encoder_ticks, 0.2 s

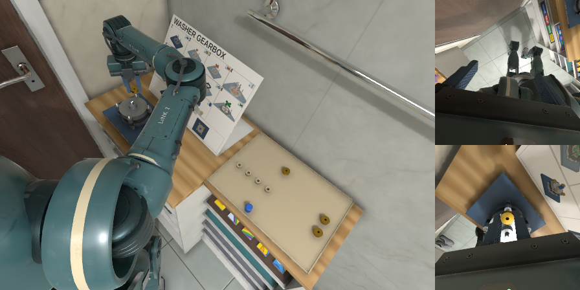R joints 92 19 -96 65 -86 86 -147, 573 -109 107, 0 0 -100, 22 -98 -1, 25. L joints 167 54 -110 109 -33 115 -119, 241 243 453, 0 0 -100, 0 -100 0, 110. Torso joints 372. Base. Camera -56 -344 679, 57 -7 -82, -2 -100 8
3091,2263,961,2784,1068,3027,373,25,3943,2662,793,3293,1674,3360,694,110,372,0,0,2048

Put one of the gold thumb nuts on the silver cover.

3085,2266,962,2784,1067,3021,365,13,3943,2662,793,3293,1673,3361,694,110,372,0,0,2048
